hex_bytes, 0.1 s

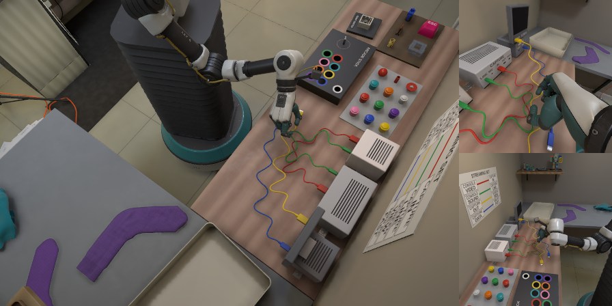R 134 914 494, 36 89 -28, -55 -4 -83, 14, tips 17 27 106, 18 67 108, 6 43 74, -10 40 66, -21 39 60. Base. Camera 1012, -8 91 42, 100 9 0

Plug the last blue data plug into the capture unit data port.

7D87EB7EE8697E9742DC2800800800800800800800800800800800800800800800800800800
